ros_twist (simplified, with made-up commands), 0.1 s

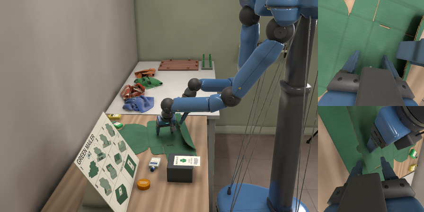R 496 -86 69, 49 11 -87, 87 1 49, 56. L 564 -46 20, 9 -44 -90, -98 -19 0, 69. Base. Camera 617 1572 871, -2 -92 -39, -100 4 -4

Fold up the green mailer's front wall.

right_twist: {linear: {x: 0.055, y: 0.003, z: -0.089}, angular: {x: 0.00, y: 0.14, z: 0.03}}
right_gripper: {position: 0.055}
left_twist: {linear: {x: 0.000, y: 0.000, z: 0.000}, angular: {x: 0.00, y: 0.00, z: 0.00}}
left_gripper: {position: 0.070}
cmd_vel: {linear: {x: 0.000, y: 0.000}, angular: {z: 0.00}}
